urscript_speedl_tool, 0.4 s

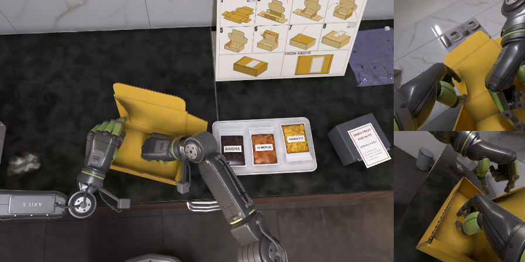R -117 974 251, -15 99 4, -97 -15 20, 2, tips 10 36 123, 15 62 125, 6 43 74, -10 40 66, -21 39 59. L -193 869 313, 26 54 80, -17 84 -52, 22, tips 15 -21 125, 15 -72 126, 7 -44 74, -10 -40 66, -21 -39 59. Base. Camera 1842, 1 94 33, 100 -1 0

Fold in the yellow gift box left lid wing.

speedl(in_tool([-0.001, 0.000, 0.001, 0.00, 0.00, 0.00]), a=5) # right
rq_move(217) # right
set_thumb([0.013, -0.009, 0.002]) # right
set_index([0.000, 0.000, 0.000]) # right
set_middle([0.000, 0.000, 0.000]) # right
set_ring([0.000, 0.000, 0.000]) # right
set_little([0.000, 0.000, 0.000]) # right
speedl(in_tool([0.000, -0.003, 0.002, 0.00, 0.00, 0.00]), a=5) # left
rq_move(195) # left
set_thumb([0.000, 0.000, 0.000]) # left
set_index([0.000, -0.002, 0.000]) # left
set_middle([0.000, 0.000, 0.000]) # left
set_ring([0.000, 0.000, 0.000]) # left
set_little([0.000, 0.000, 0.000]) # left
set_base([0.000, 0.000, 0.000])
